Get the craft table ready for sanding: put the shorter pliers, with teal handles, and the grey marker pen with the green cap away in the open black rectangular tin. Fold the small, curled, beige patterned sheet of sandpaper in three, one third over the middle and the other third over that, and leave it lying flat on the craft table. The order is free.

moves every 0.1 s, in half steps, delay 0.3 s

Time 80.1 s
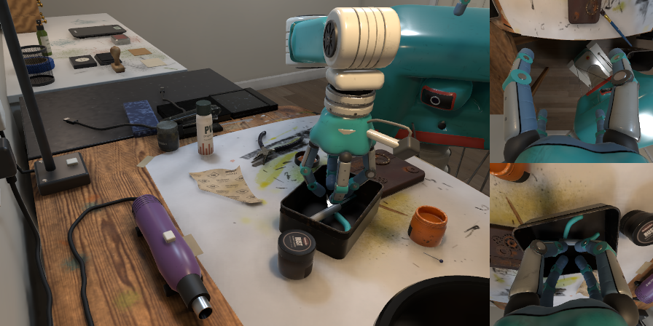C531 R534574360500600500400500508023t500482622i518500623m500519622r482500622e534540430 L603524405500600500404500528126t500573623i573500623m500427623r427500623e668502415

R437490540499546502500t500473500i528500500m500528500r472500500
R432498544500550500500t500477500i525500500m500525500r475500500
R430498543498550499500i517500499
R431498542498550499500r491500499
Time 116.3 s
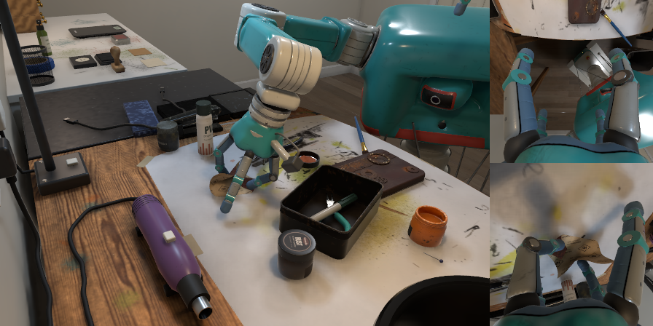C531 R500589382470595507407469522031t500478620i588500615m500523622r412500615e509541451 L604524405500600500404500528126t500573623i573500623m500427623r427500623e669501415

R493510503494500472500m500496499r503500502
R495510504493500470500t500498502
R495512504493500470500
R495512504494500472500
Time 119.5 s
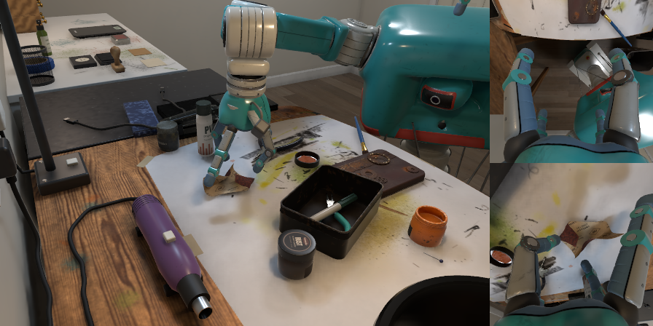C531 R501582388494600503416494554048t500470623i596500608m500531623r404500608e504540458 L604524405500600500404500528126t500573623i573500623m500427623r427500623e669501415

hold
hold
R497498501499496497500t500498500m500501500
R493498500498494496500t500496500m500503500
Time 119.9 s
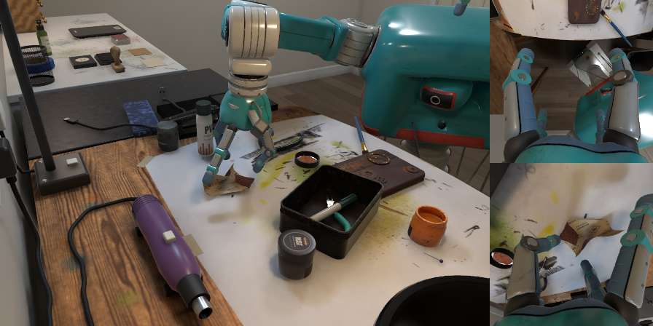C531 R501582388494600503416493554048t500470623i596500608m500531623r404500608e504540458 L604524405500600500404500528126t500573623i573500623m500427623r427500623e669501415

R490498501499492497500t500496500m500504500
R490498501500490500500
R491498499500488500500t500496500m500504500
R489498498500486500500
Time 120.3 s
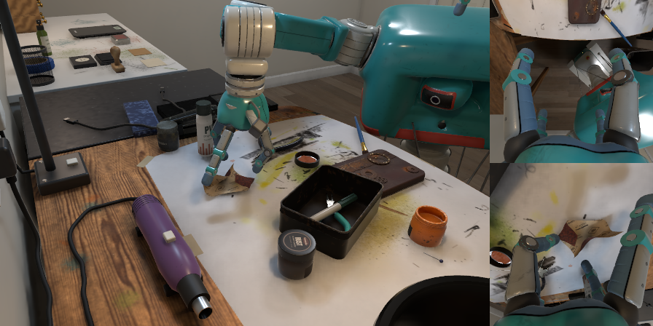C531 R500583388496600503414495551053t500466623i596500608m500533624r404500608e504540458 L603524405500600500404500528126t500573623i573500623m500427623r427500623e669501415

R485498493502480501500t500496500m500504500
R484500488501474503500
R484504485500472500500t500497500m500503500
R485508486498472499500
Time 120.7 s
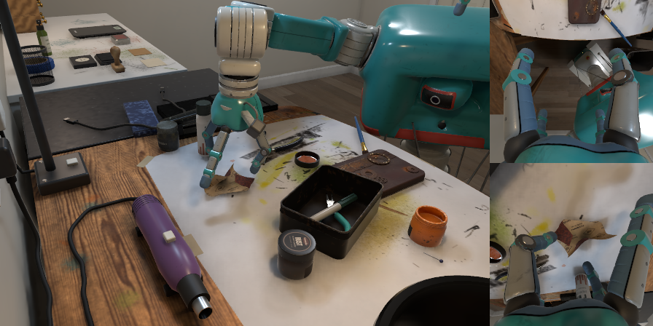C531 R497583387496600502410495543060t500463623i596500608m500537624r404500608e504541458 L603524405500600500404500528126t500573623i573500623m500427623r427500623e669501415

R488510485498470499500t500499500
R491512485500470500500
R496516488502474504500
R501518491502480508500t500501500m500498500
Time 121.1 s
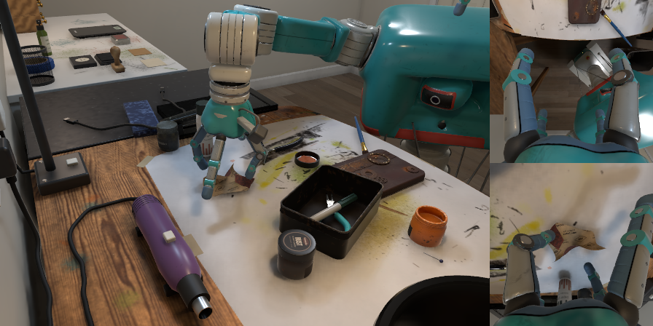C531 R494585384495600501403495524066t500460623i596500608m500539623r404500608e506542455 L603524405500600500404500528126t500573623i573500623m500427623r427500623e669501415

R502514497499488509500m500499500
R503510499498496506500m500499500
R502506501499498509500t500501500
R502508501501498513500t500503500m500497500
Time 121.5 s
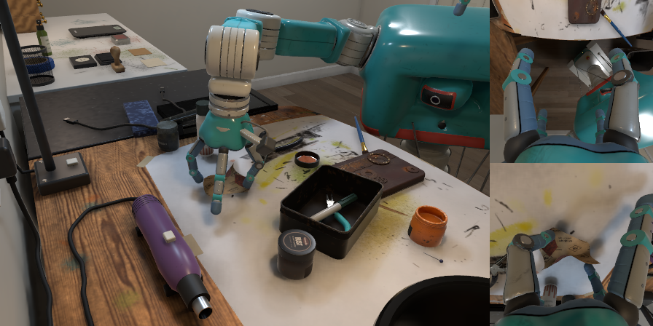C531 R493589381491600501401491505065t500461623i596500608m500539624r404500608e507544452 L604524405500600500404500528126t500573623i573500623m500427623r427500623e669501415

R504506500502496515500t500503500i499500501m500494499r501500501
R504506500502496515500i499500500m500496500r501500500
R503506499501496517500t500501500m500496499
R502506501501496517500t500503500i498500502m500494499r502500502
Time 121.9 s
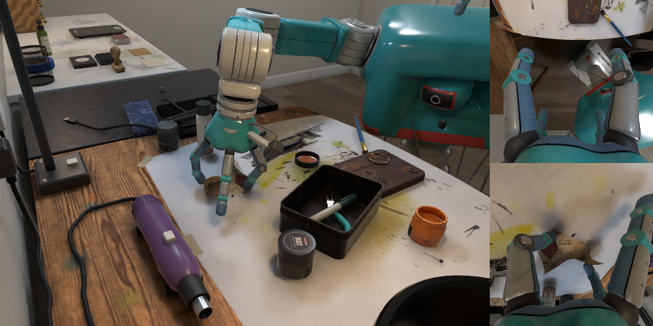C531 R495589380484599500401484503059t500464622i596500608m500537623r404500609e507543453 L604524405500600500404500528126t500573623i573500623m500427623r427500623e669501415

R503506499501494517500t500498501i502500498m500499500r498500498
R503504499501494517500t500501501i502500498m500495499r498500498
R504504500500494514500t500500502i503500497m500499501r497500497
R504506500501494513500t500498502m500498500
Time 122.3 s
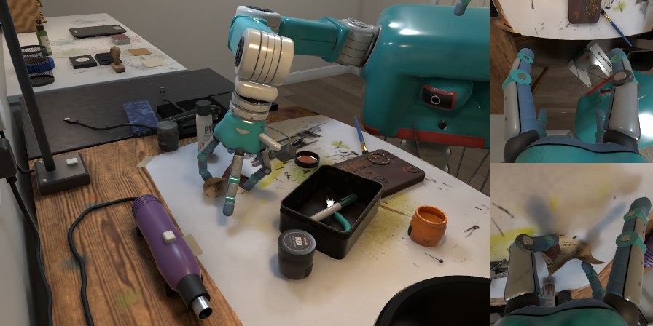C531 R496588380475597499403475499050t500468621i593500612m500532623r407500612e507543453 L604524405500600500404500528126t500573623i573500623m500427623r427500623e669502415

R502506501501492510500t500501501i502500499m500494499r498500499
R502508501500492507500t500501500i499500501m500493498r501500500
R502508501499492502500t500501501i498500502m500493499r502500502
R502508501500492496500t500500501i497500503m500495499r504500503
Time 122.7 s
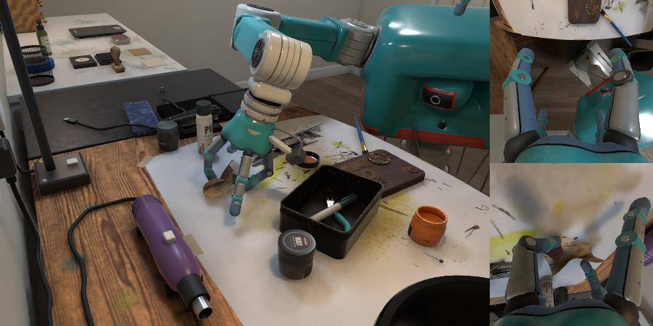C531 R497588380466594497406466493043t500472621i593500611m500529623r407500612e507542453 L604524405500600500404500528126t500573623i573500623m500427623r427500623e669502415

R499508502501494487500t500499501i497500502r505500504
R496510502503498481500t500499501m500497499
R494510501504500474500i499500501m500497500r503500502
R494510501505502473500t500499502
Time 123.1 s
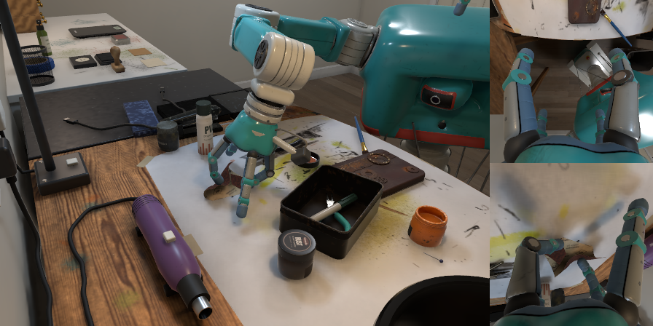C531 R498589379468595496406468488032t500477620i591500613m500523621r410500613e506542454 L604524405500600500404500528126t500573623i573500623m500427623r427500623e669502415

R493510503504502474500m500498500r501500501
R496512502504502474500t500499502m500498500r502500501
R493512503504502472500t500499502m500498500r501500501
R493514503504500474500m500498500r500500499
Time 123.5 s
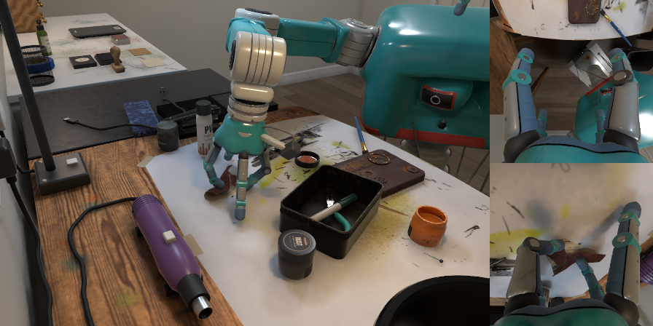C531 R497590379489599498402489487028t500479620i588500615m500520621r413500616e507544452 L604524405500600500404500528126t500573623i573500623m500427623r427500623e669501415

R496514502503500481500t500500501m500498500r500500499
R500514504504500486500r498500498
R501514503503500492500t500500501i501500499m500501501
Rm500502502r494500495
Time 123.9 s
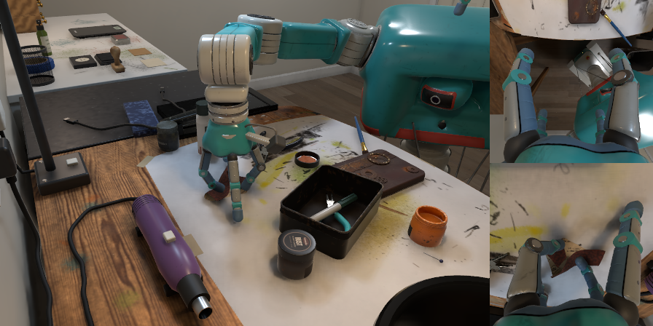C531 R497590379506600500401506487026t500478622i589500615m500517620r415500617e508546450 L604524405500600500404500528126t500573623i573500623m500427623r427500623e669501415

Ri502500498r493500495
hold
Rt500499500i504500497m500503503
Ri505500496m500504503r495500496
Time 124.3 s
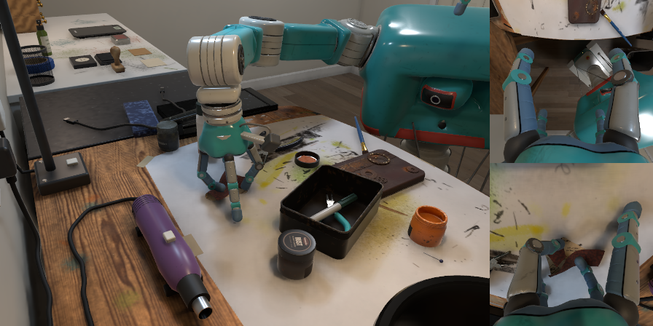C531 R497590379510600500401510487025t500478622i587500616m500517619r414500617e509547449 L604524405500600500404500528126t500573623i573500623m500427623r427500623e669501415

Rt500498500i504500497
R503508502t500498501m500506504
R503504502t500496501i503500497m500509504r497500497
R503500502t500495501i503500497m500512504r497500497
R503498502t500495501i504500497m500512504r496500497
R503494502t500496501i504500497m500514504r497500497
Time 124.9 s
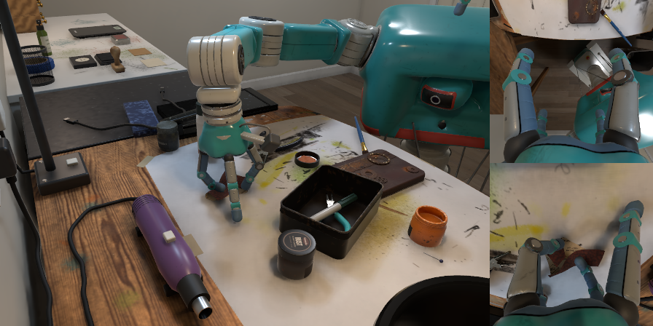C531 R497590379509600501401509487026t500477622i589500614m500517619r410500614e509546449 L604524405500600500404500528126t500573623i573500623m500427623r427500623e669502415

R503492502m500514504
R503488502i503500497m500513504r497500497
R505486503t500496500i503500497m500514503
R502480504i503500497m500512501r496500497
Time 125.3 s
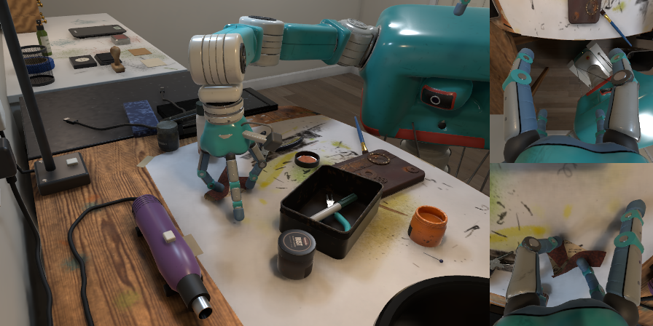C531 R497589379510600501401510487039t500472623i592500613m500524622r409500613e509546449 L604524405500600500404500528126t500573623i573500623m500427623r427500623e669501415

R501476503500502500500i506500495
R500476504500506500500m500500499
R500480507501510503500i503500497m500494499r497500497
R498484515502522508500i502500498m500493499r497500497
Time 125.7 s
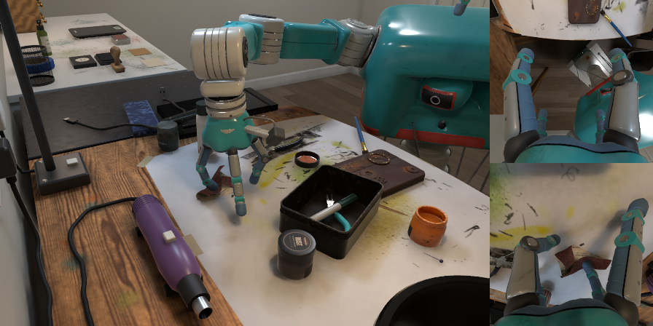C531 R498587380510600501401510487055t500468623i592500612m500537625r409500613e509545449 L603524405500600500404500528126t500573623i573500623m500427623r427500623e669501415

R497488519501534513500r497500497
R495492523500542514500i503500497e483486530
R495494523501542513500e486484529
R497496524501540513500m500499500
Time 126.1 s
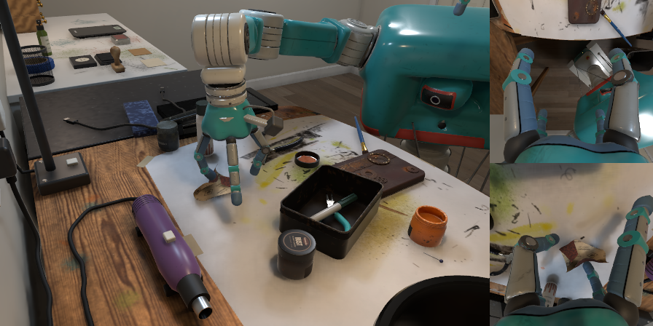C531 R498583381507600501400507496055t500467623i594500610m500536624r407500611e508543451 L604524405500600500404500528126t500573623i573500623m500427623r427500623e669501415

R496496521501538513500
R498496515500524507500
hold
hold
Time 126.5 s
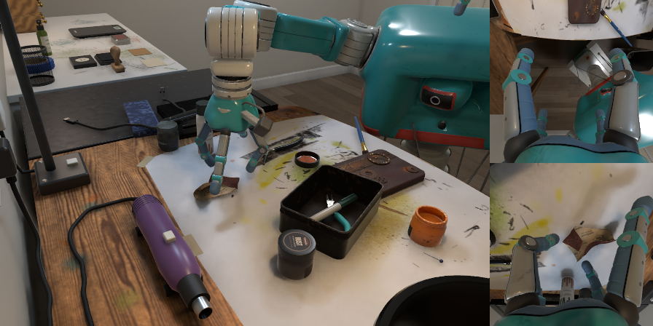C531 R496583386497600502404497526052t500467623i594500610m500533623r407500611e505540457 L604524405500600500404500528126t500573623i573500623m500427623r427500623e668502415

hold
R491498504502500501500
R482500505t500501500i502500498m500498500
R480508506502502504500i503500497
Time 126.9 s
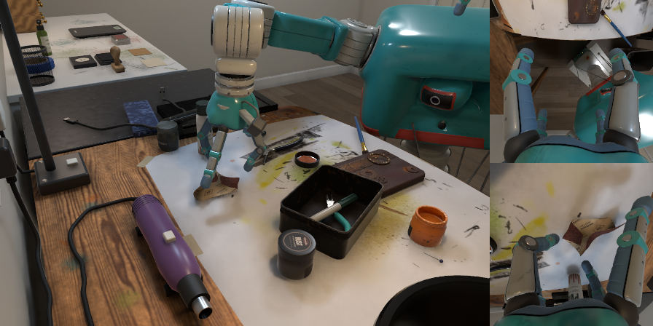C531 R496583388495600502407494537052t500467623i594500610m500533623r407500611e504539458 L603524405500600500404500528126t500573623i573500623m500427623r427500623e668502415

R484514506502504508500i502500498
R493518503504504512500t500501500i503500497
R501520503506502516500t500502500i502500498m500498500
R504516500506500513500t500501500i503500497m500499500
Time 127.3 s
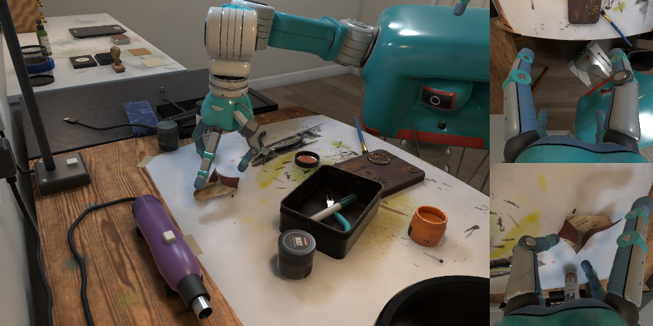C531 R493584388493600503407492537050t500468623i594500610m500532623r407500611e504540458 L603524405500600500404500528126t500573623i573500623m500427623r427500623e668502415

R503512499504500509500
R502510501503502507500
R502510501502502508500t500501500i502500498m500499500
R503510499504500509500t500504499i501500499m500493498r498500499
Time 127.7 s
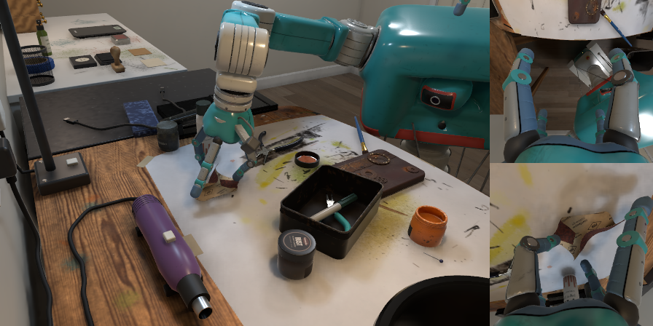C531 R492588389483598507409481538047t500470623i594500611m500530623r407500611e504541457 L604524405500600500404500528126t500573623i573500623m500427623r427500623e668502415

R503508499505498510500t500501501i502500498m500497500r497500497
R503506499505498510500t500500501m500496499r498500498
R503504499505500510500t500500501i500500499m500494499r502500502
R503504499505500510500t500500501i498500501r505500504
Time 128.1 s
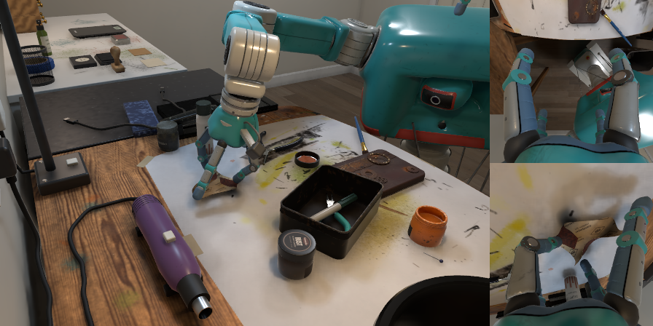C531 R493589388478597509411476538038t500475621i593500611m500527622r406500610e505541456 L604524405500600500404500528126t500573623i573500623m500427623r427500623e668502415

R503506499506500509500t500500501i498500502m500495499
R503506499t500500501i499500501m500496499r505500504
R502506501500502500500t500500501m500496499r505500504
R501506503495500492500r505500504
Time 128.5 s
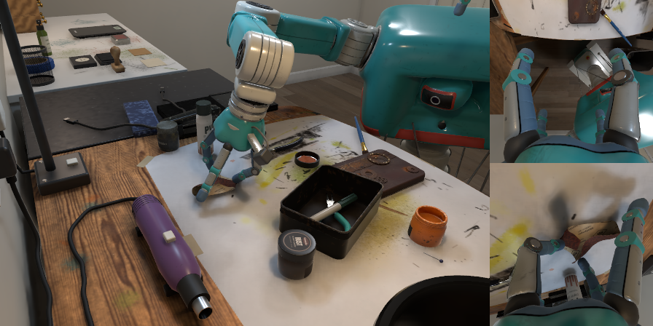C531 R494589388471595512412469536030t500479621i590500614m500522622r408500612e507541454 L604524405500600500404500528126t500573623i573500623m500427623r427500623e668502415

R499508502494500484500m500497499r502500502
R498508503491500477500t500498502i499500500r499500499
R496508502489500472500t500498502m500497499
R495510504487500468500i499500500
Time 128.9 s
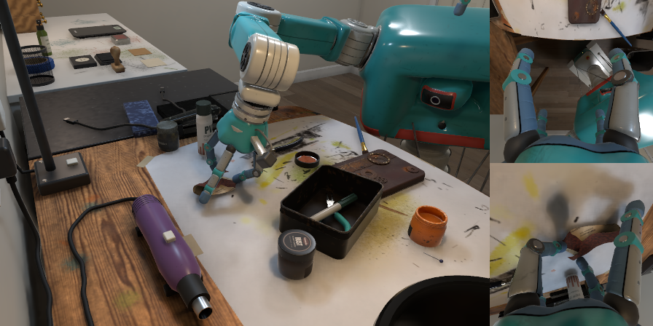C531 R495589387472595511412470537024t500482620i589500614m500520621r412500616e506541454 L604524405500600500404500528126t500573623i573500623m500427623r427500623e668502415

R495512504487500468500i496500503m500497500
R495512504487500468500i495500503
R495512504489500469500t500498502i495500503m500498500
R499512502492500479500
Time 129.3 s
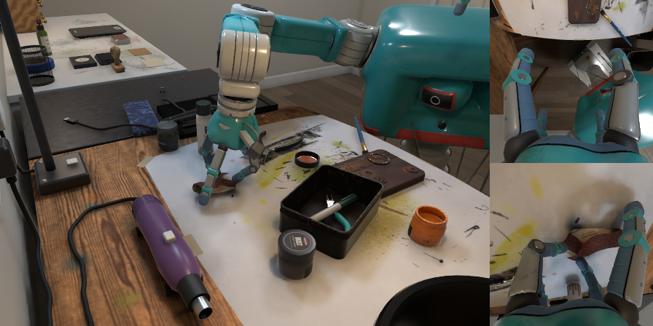C531 R495590387491600503408491539021t500484620i588500615m500519621r414500617e503543458 L604524405500600500404500528126t500573623i573500623m500427623r427500623e668502415

hold
hold
hold
R502508501i501500500m500502503r498500498
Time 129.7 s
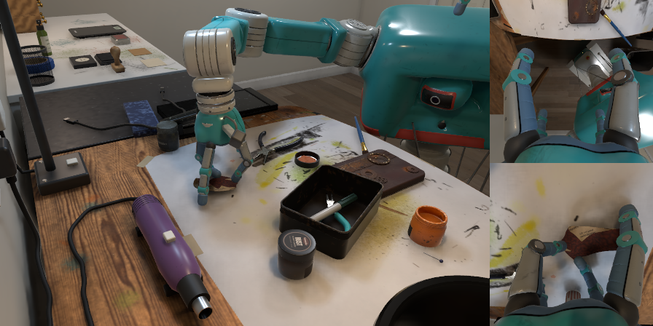C531 R494591388511599495409512539019t500482622i583500618m500515618r415500617e501545461 L604524405500600500404500528126t500573623i573500623m500427623r427500623e668502415

R503504502t500496501i506500496m500506504r496500497
R504500500t500493501i510500493m500511504r492500494
R504496500t500492501i511500492m500512504
R504494500t500493501m500514504
R504492500t500497501m500513505
R504488500m500512504r497500497
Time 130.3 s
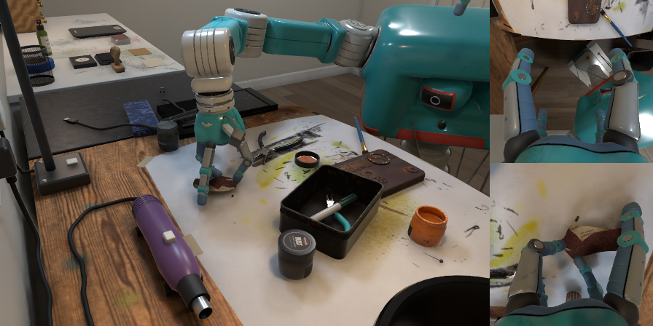C531 R494590387511599495409512539025t500477622i590500613m500516619r412500615e501545461 L604524405500600500404500528126t500573623i573500623m500427623r427500623e668502415

R504484500t500499500m500512503r497500497
R503478499r497500497
R500474500500498500500m500503500
R499472497501494503500m500496499r495500495
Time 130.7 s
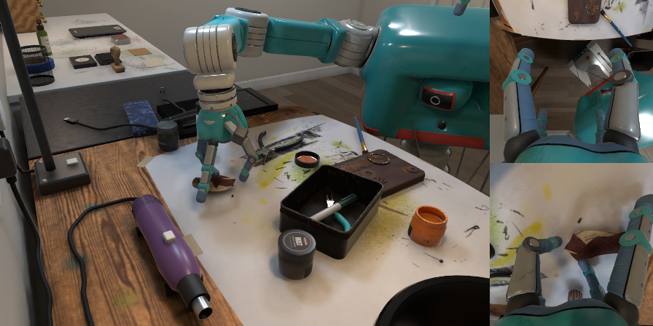C531 R495589387512599495409512539042t500473623i596500609m500528624r407500612e501544461 L604524405500600500404500528126t500573623i573500623m500427623r427500623e668502415

R495476492500488504500m500494499
R491484485502478508500r497500497
R487490480503470514500r497500497
R486494477504466517500
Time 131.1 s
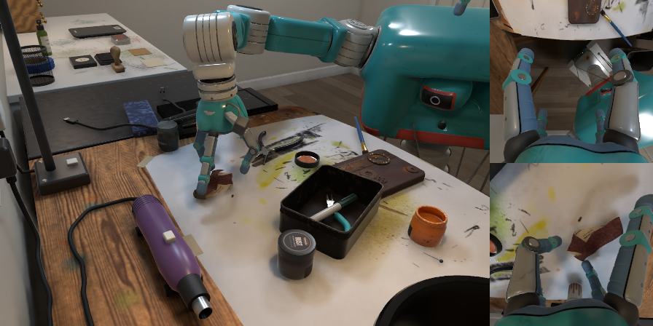C531 R495584387511599496408512537047t500472623i596500609m500533624r408500612e502543460 L603524405500600500404500528126t500573623i573500623m500427623r427500623e668502415

R486494477504466517500
R486496477502466515500r495500495
R487496480503468514500
R491496487502482508500
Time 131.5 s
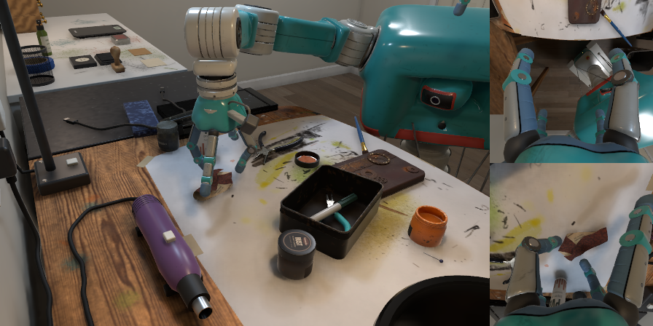C531 R492582383503600499402503518043t500472623i596500609m500528624r408500612e507541453 L604524405500600500404500528126t500573623i573500623m500427623r427500623e668502415

R498496496500494504500r497500497
Rr497500497
hold
R502498501500498500500m500498499
